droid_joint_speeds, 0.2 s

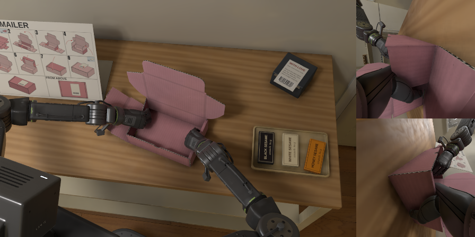R joints 64 48 -93 102 54 -28 -33, 531 -117 20, 55 -8 -83, 4 100 -7, 5, tips 11 31 103, 17 48 104, 4 49 104, -10 50 101, -23 49 92. L joints 65 47 -98 101 40 -18 -28, 542 103 19, 69 0 -73, 5 100 4, 0, tips 13 -32 104, 18 -45 106, 4 -43 104, -11 -41 102, -23 -42 91. Torso joints 769. Base. Camera 95 -316 1140, 39 24 -89, 42 -91 -6

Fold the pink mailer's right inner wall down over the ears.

[0.36, -0.18, -0.27, -0.42, 1.78, -0.17, -1.14, 1.00, 0.000, 0.000, 0.000, 0.000, 0.000, 0.000, 0.000, 0.000, 0.000, 0.000, 0.000, 0.000, 0.000, 0.000, 0.000, -0.01, 0.00, 0.01, 0.00, -0.01, 0.00, 0.00, 0.98, 0.000, 0.021, 0.005, 0.005, -0.021, 0.004, 0.000, -0.016, 0.002, 0.000, -0.009, 0.000, 0.000, -0.009, -0.001, 0.004, -0.002, -0.001, 0.00]
